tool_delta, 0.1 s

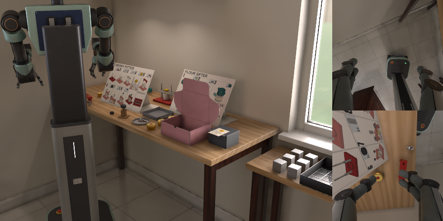R -487 597 2542, -5 99 9, -80 2 -60, 49, tips 0 -34 145, 12 33 146, -12 33 146. L -902 607 2328, 0 100 0, 95 0 31, 126, tips 0 75 145, 12 -74 147, -12 -74 147. Base. Camera 796, 0 32 95, 100 1 0

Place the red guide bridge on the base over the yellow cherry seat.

R471531536499503502501t500500500i500500500m500500500 L500500500 B500500500
